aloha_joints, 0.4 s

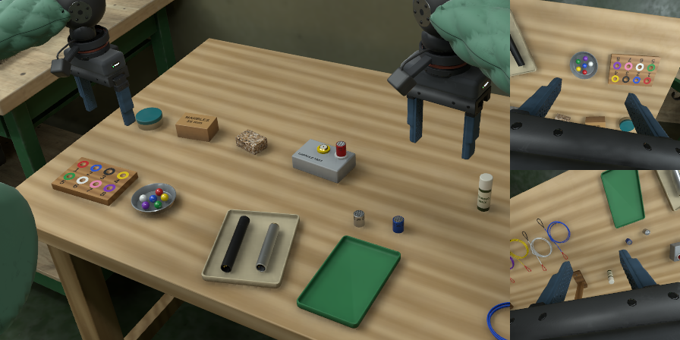R joints 107 39 -91 101 105 -97 66, 764 -135 289, 0 0 -100, 6 100 0, 70. L joints 107 73 -95 111 100 -97 36, 673 464 222, 0 -2 -100, 5 100 -2, 95. Torso joints 531. Camera -45 -472 900, 61 52 -60, 58 -81 -11
[1.873, 1.270, -1.663, 1.943, 1.737, -1.701, 0.630, 0.86, 1.868, 0.687, -1.585, 1.758, 1.825, -1.697, 1.145, 0.64, 0.531]

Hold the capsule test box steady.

[1.800, 1.178, -1.645, 1.831, 1.799, -1.557, 0.303, 0.86, 1.839, 0.558, -1.629, 1.643, 1.795, -1.637, 1.472, 0.41, 0.532]
